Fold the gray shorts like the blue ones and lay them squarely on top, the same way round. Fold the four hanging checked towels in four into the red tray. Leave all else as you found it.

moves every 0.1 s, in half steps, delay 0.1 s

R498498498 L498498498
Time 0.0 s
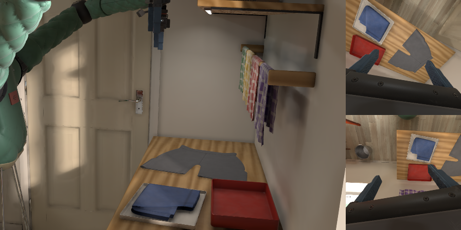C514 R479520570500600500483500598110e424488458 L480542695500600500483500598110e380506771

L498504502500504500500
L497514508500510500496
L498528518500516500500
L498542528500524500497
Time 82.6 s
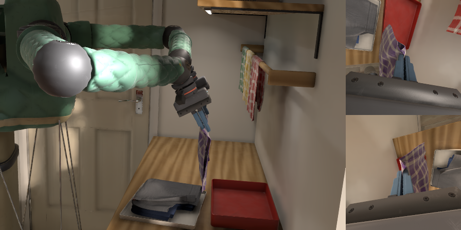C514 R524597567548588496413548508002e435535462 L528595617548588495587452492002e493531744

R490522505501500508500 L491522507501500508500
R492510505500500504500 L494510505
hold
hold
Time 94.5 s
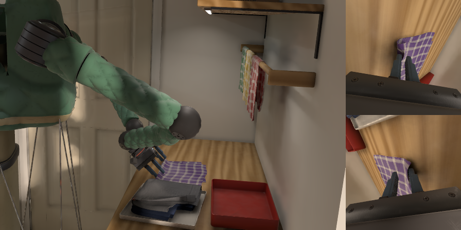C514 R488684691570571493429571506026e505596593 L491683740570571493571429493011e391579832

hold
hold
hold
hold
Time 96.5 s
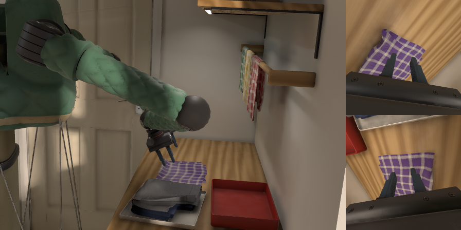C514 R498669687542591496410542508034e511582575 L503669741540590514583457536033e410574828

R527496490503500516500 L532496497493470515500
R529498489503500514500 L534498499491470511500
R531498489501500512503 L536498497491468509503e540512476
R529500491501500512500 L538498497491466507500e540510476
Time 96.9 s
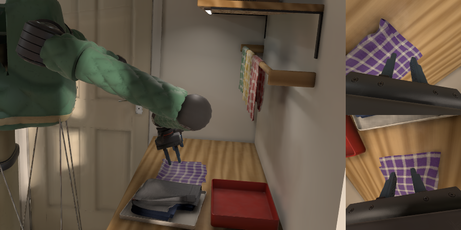C514 R505668686531595497405531509034e511580568 L510668741526595516577469555033e418576824

R531500491501500512500 L538500495491466507500
R531502489501500512500e501492490 L538500497491466507500
R533502487501500512500 L540502495488466505500
R531504489501500512500 L540504497488466505500
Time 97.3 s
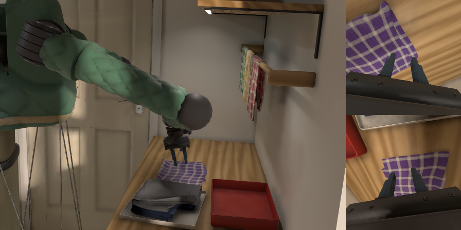C514 R512669684522598498403522509037e511578565 L518669741517597515563478575036e425578819

R531506491501500512500 L540506497491468507500
R533508491503500512500 L542508494491468507503
R533510489503500512503 L542510494489468507500
R533514487501500512500 L542512494488466505500
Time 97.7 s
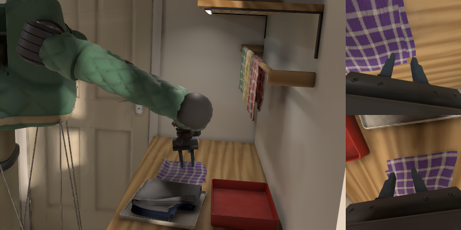C514 R519670683513599499401513509037e510578563 L528671740509599510544487589036e430582815

R533514489501500512500 L544514494490466505500
R531516489501500510500 L542516494490470505500e541520462
R529518491501500510500 L538516495492472505500
R523516492501500508500 L530512497494478505500
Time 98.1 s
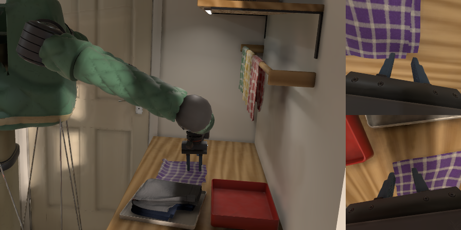C514 R526674680504600499400504509040e509579561 L537675739503600503521496598039e436586809

R516510495501500506500 L520510496494486503500
R506502495 L510502497498492500500
hold
L498496498500500500500
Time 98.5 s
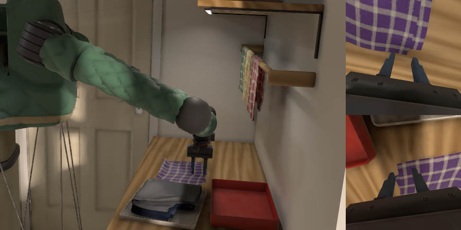C514 R530677680499600500400499509040e509580562 L542677739500600500509500600039e438588806

hold
hold
R502508498e501504514 L500508498
R504520498500500500494 L502518498500500500495
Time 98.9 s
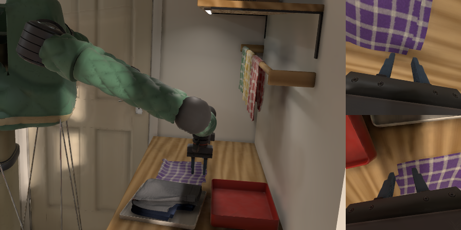C514 R530677680500600500400500509040e509580562 L542677739500600500509500600039e439588806

R504530498 L502530500
R504536498502500500492 L502536500502500500493
R504536498 L500536500
R500530498 L500528498
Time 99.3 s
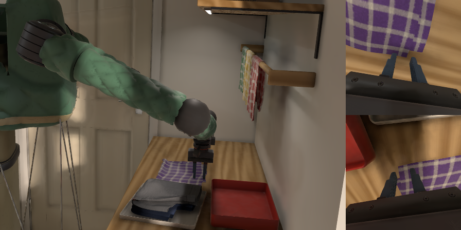C514 R532683679499600500400499509032e508583563 L543684740500600500509500600032e439591804

R500522498 L498520500
R498516498 L498514498
R498510498 L498508496
L498504496
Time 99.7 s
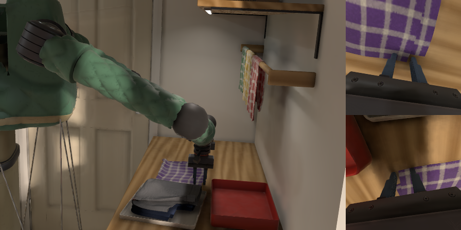C514 R532689679500600500400500509032e507586564 L543689740500600500509500600032e439594802

R498504498
R498504498 L498504498500500500500
hold
hold
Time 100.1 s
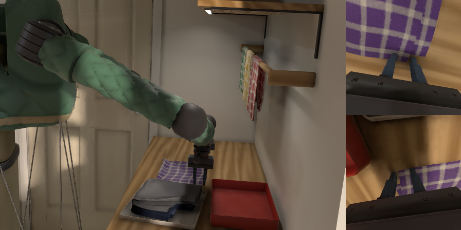C514 R532689679499600500400499509031e507586564 L543689740500600500509500600032e439594802

R496504498500500498496 L498504496500500500495
R494504499500502498491 L497504494500500500490
R492504499 L497504492
R492504497500500500495 L497504492502500500496
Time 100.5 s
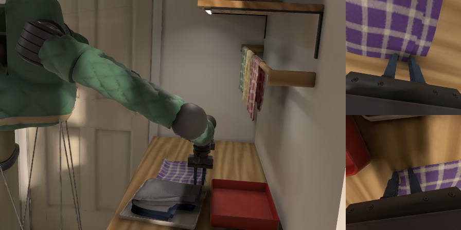C514 R532689680500600500400500509022e507586565 L543689739500600499510501600022e439594802

R490504497 L497504490
R492504497500500500495 L497504492502500500495
R490504499 L497504492
R492504499500500500494 L495504492500500498493
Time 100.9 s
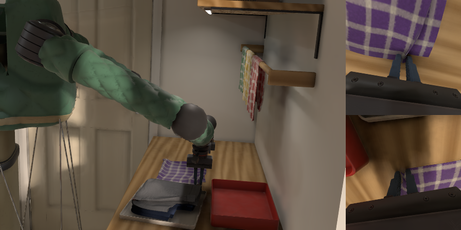C514 R531689680500600500400500509012e507587564 L543689738500600500510500600013e440594801

R488502497500500500494e501502512 L495504488500500498494
R490502497500500500495 L495504490500500500495
R492504497
R494504497
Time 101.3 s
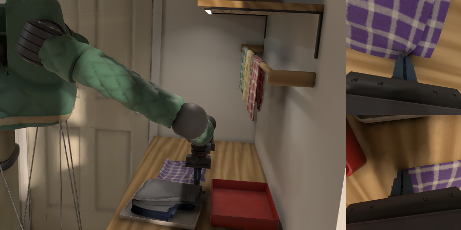C514 R529689680500600500400500509002e507586564 L543689737500600500510500600004e440594801

hold
hold
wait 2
R494500497 L496500496
R492494499 L494494499
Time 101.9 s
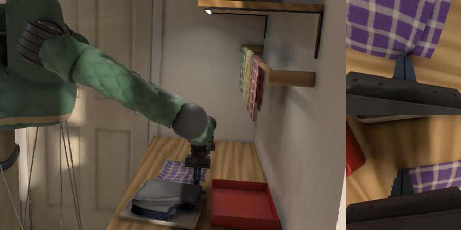C514 R529689680500600500400500509002e507586564 L543689736500600500510500600002e440594801

R490486499 L490486499
R488476499 L486478499
R482468502 L482468500e503488506
R478464502 L478464502e501486508
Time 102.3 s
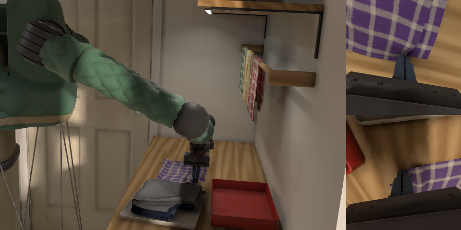C514 R527686680500600500400500509002e507585563 L541687737500600500510500600002e439594802

R474460502 L476460504e497486510
R472458502 L472458502
R466456503 L470456503
R462454503 L466454503
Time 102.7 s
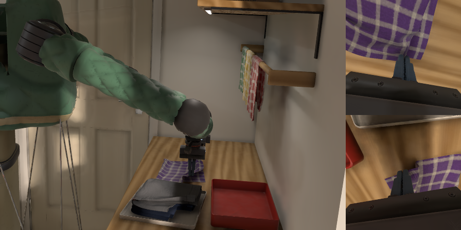C514 R522678681500600500400500509002e508582562 L535679738500600500510500600002e436589807

R460454503 L464452503
R460452503e509482507 L460450505
R466452503 L460452503
R472454504 L460454505
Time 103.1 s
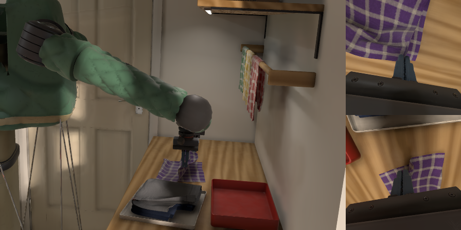C514 R514668682500600500400500509002e510579561 L528669739500600500510500600002e430585813

R476454506 L458452506
R478450506 L457450508e480476522
R483448508 L453448510e478472524
R483448510 L451448512
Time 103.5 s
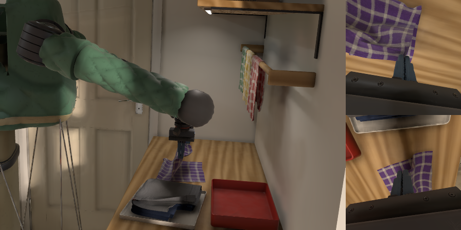C514 R509659684500600500400500509002e511575561 L519659741500600500510500600002e424580819

R485454509 L455452512
R487458509 L459458512
R491470507 L471470509
R494482505 L482482506
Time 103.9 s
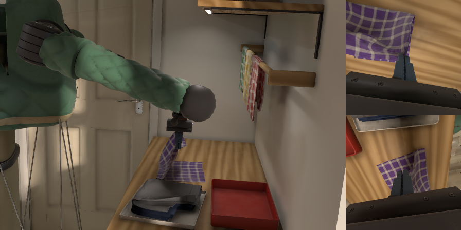C514 R507650686500600500400500509002e512571562 L511650744500600500510500600002e416575825

R502500504 L496498502
R510514501 L506514501
R516532499 L516532501
R522542498e497516516 L522542498
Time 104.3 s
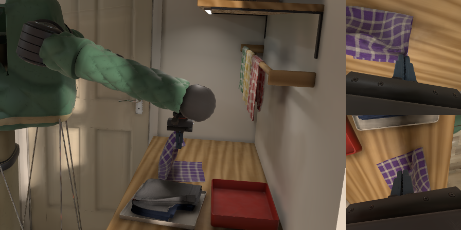C514 R508651687499600500400499509002e513571563 L511651745500600500510500600002e415574826

R528550500 L528550498
R530550499 L530550499
R528552498 L530550499
R528544500 L528542498
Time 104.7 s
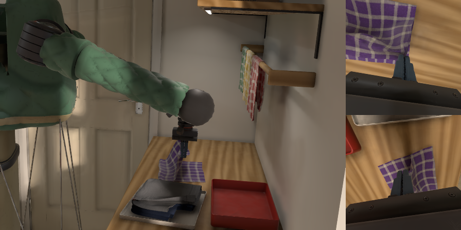C514 R514662688499600500400499509002e512575565 L517663745500600500510500600002e419579822

R528538500 L528538498
R528536498 L528536500e532518475
R528536498 L528534502
R530536499 L532534499
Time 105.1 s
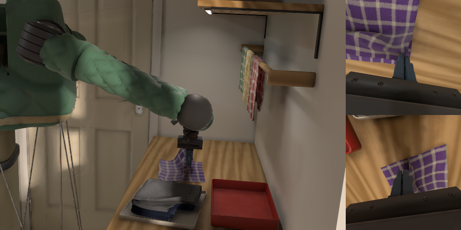C514 R520671688499600500400499509002e510579567 L523672745500600500510500600002e423583818

R530534499 L530534499
R530530499 L528530500
R526528500e498514526 L526528498
R522524500e500508524 L522524498
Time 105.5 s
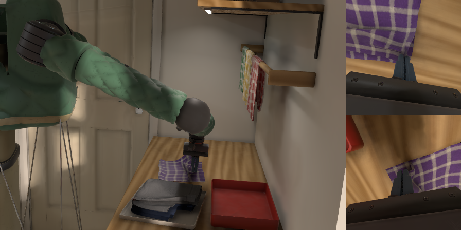C514 R527679688499600500400499509002e509583569 L530679746500600500510500600002e428587814

R518522498e498512522 L518520498
R516520499 L516518501
R514516499 L516516499
R514514499 L514516499
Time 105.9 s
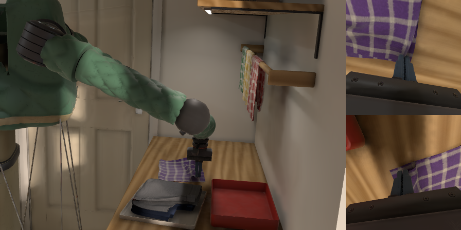C514 R531684688499600500400499509002e509584571 L534684746500600500510500600002e431589810

R512512499 L512512497
R510510499 L510510499
R506506497 L506504499
R502504498 L504502500
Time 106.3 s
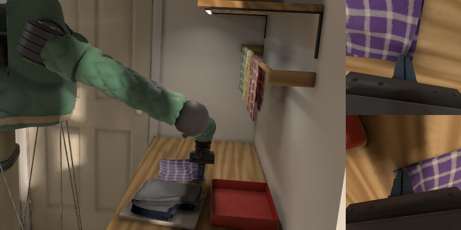C514 R534687688499600500400499509002e509586573 L537688746500600500510500600002e433591808

R500500498
hold
L498496496
hold
hold
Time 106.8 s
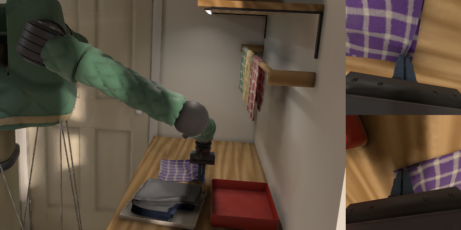C514 R534688688500600500400500509002e509586573 L537688746500600500510500600002e434592808

hold
R504496498500500500510 L498496504502500500510
R510496497500500500521 L499496510502500500521
R512496497 L499496512
R510496497500500500528 L499494510500498500526
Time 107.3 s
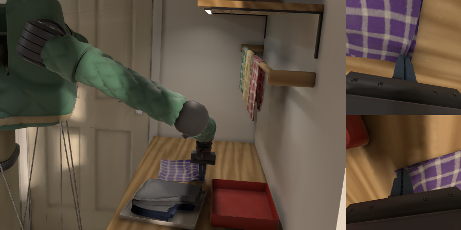C514 R536687688499600500400499509002e509586573 L537688747500600500510500600004e433591808

R508492497 L499492506
R506486497500500498511 L501486506500500500504
R506474497 L500474504
R504464498 L498464504
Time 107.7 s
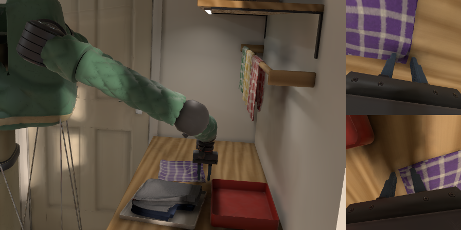C514 R538687688500600500400500509033e509585573 L538687749500600500509500600034e433591809

R502472498 L496472502
hold
hold
hold
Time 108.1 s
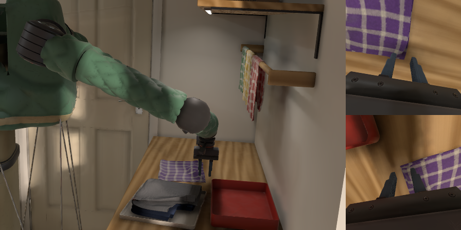C514 R538682688500600500400500509033e510583572 L537682750500600500509500600034e432589810

R498494500500494500500 L494492495
R498488504500488500503 L487488491500500500503
R497482510500480500500 L479482486e504496500
R495478514500472500504 L473480484500498500500
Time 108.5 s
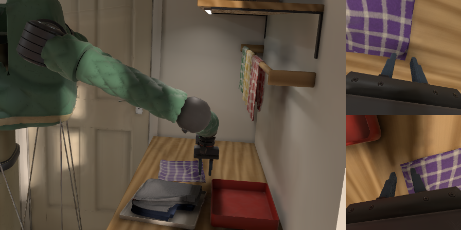C514 R539681689500600500400500503036e510583573 L536681749500600500509500600035e431589811

R495476516500466500500e509484529 L470476482
R497476516500464500500 L468476481500498500500
R497478516500464500500 L466476477500498500500
R496480518500464500503 L466480475500498500504
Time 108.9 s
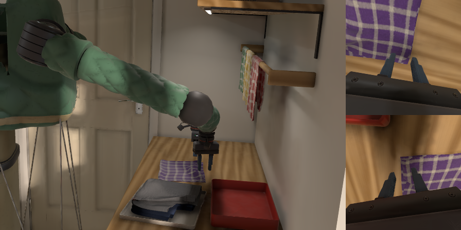C514 R538677693500600500402500479037e512578576 L530677746500600500508500600037e429586813

R496482520500464500500 L466482477500498500500
R496484520500464500500 L466486479
R496488518500464500500 L464488477500498500500
R498492518500464500500e503494534 L464492475
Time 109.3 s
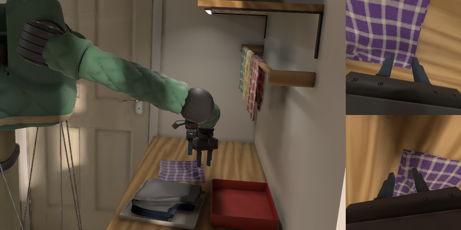C514 R537674697500600499411500454040e513576580 L523674741500600500507500600041e426586815

R496496520502464500500e503496536 L466494475500498500500
R494496523502464500503 L466496473500498500503
R494496521500464500500 L466496473500498500500e504504496
R496496520500464500500 L466498475500498500500
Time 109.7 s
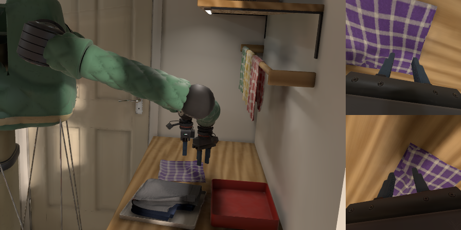C514 R537674702500600500427500432043e514574584 L516674736500600500505500600043e423587817

R494496521500464500500 L466498475500498500500
R494498523500464500500 L464498473
R494498523500464500500 L465498471500498500500
R492500523500464500500 L465500471500496500500
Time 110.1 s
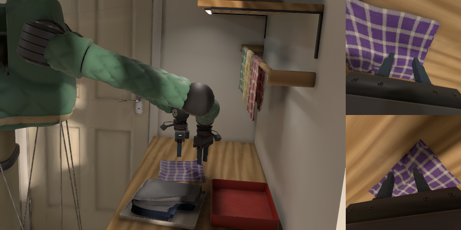C514 R536673707500600500447499415043e514573590 L509674731501600500504500600044e421587817

R492500523500464500500 L465500469
R494500523502466500503e497502538 L465500471500498500500
R492502523502464500500 L465502469500498502500
R492502523500464498500 L465502471
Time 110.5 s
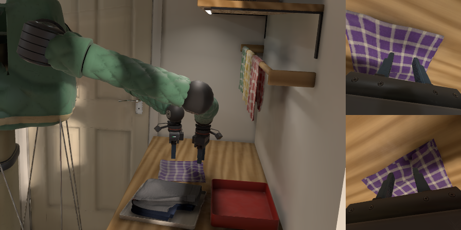C514 R535674713500600500471500404043e514573595 L502674725500600500502500600044e420589817

R494502523500466498500 L465504471500498500500
R494502521500470500500 L470504475500498500503
R493502517500476500500 L476502478500498500500
R495502510500484500500 L483500483e508504495
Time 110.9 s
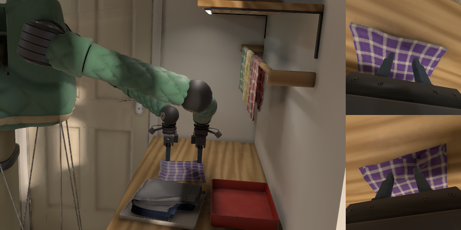C514 R534675718500600500495500400046e514573601 L495676720500600500500500600044e419592816

R496500504500492500500 L489500491
hold
hold
hold
hold
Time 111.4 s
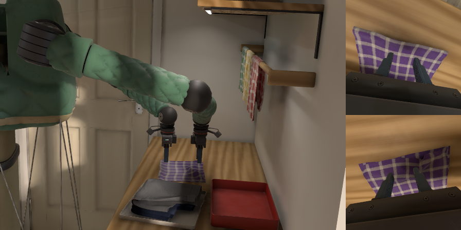C514 R533676719500600499500499400046e513573603 L494676719500600500500500600047e419592816

hold
R500504498 L498506496
R500514498 L498516496
R498526498 L497526494
R498532498e488526521 L499532494
R498534498e488524523 L498534496
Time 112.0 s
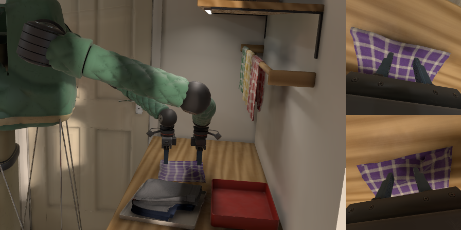C514 R534679719500600499500499400046e513575604 L494679718500600500500500600047e419594815

R500530498e488524521 L498532496
R498526498e488526519 L498526496
R498520498e489522517 L498520496
R498514498 L498516498
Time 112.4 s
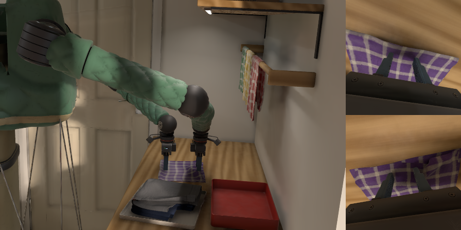C514 R534686719500600499500499400046e511579605 L494687718500600500500500600047e419596813

R498510498 L498512498
L500506498500500500497
R498502498
R498504498500500500497
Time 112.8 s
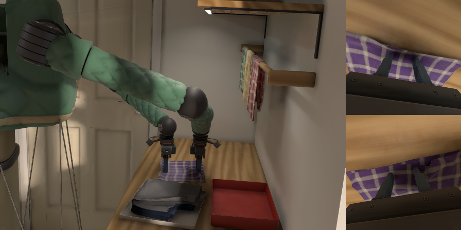C514 R534689719500600499500499400046e511580606 L494689718500600500500500600047e419598813

R498504498500500500490 L498504500
R498504498500500500490
hold
R498504496500500500509
